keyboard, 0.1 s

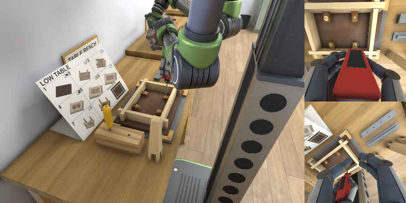R 17 382 991, 0 100 0, 76 0 66, 16, tips 0 -17 146, 12 17 147, -12 16 147. L 75 465 829, -1 100 -2, 41 2 91, 36, tips 0 26 144, 12 -26 145, -12 -26 145. Base. Camera 1413, 0 61 79, 100 0 0

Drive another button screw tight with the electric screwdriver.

R> x1 L> x15
